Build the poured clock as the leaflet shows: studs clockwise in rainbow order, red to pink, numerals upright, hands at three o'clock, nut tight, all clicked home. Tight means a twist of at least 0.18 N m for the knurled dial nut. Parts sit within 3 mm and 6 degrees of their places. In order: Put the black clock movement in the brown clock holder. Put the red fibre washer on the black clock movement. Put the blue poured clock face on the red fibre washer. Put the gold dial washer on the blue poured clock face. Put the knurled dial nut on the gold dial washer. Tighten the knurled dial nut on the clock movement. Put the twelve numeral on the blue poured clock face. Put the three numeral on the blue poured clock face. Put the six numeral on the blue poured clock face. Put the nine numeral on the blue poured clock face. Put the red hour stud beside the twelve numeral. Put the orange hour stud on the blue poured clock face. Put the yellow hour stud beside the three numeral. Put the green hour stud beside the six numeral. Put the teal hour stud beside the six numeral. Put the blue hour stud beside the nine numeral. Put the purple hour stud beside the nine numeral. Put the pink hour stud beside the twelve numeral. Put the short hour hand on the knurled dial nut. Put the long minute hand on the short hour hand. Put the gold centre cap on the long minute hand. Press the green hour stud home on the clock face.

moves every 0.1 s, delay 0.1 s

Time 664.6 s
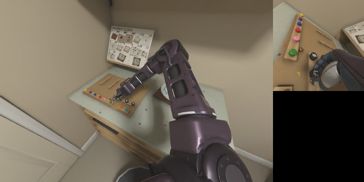C544 R470619360496600506450493586017t513523604i520553605m506552605r492534550l482533544e531530328 E466544

R500496499t503525491i498488496m499487494r500501498
R500494499l500501499
R499491499
R499487499
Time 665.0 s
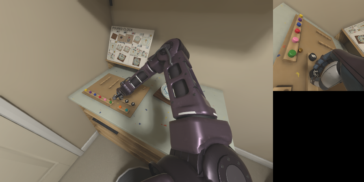C544 R470617360496600506450493586017t513523604i521552605m506552605r492535548l482534543e531528328 E466544

R506482500e515491497
R518476503500501500500i497488496r499501499l500501500e527490495
R533476507500502500500e538486491
R545482511500503500500e540489489
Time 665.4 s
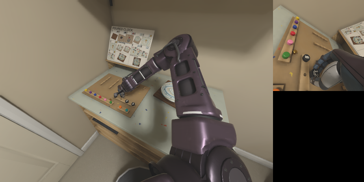C544 R477609362496600506451492587017t513523604i520552605m505552605r491535547l482535543e541524326 E466544

R552489513500503500500e544494487
R554494513500503500500e544497486
R555497513
R555498514500503499500
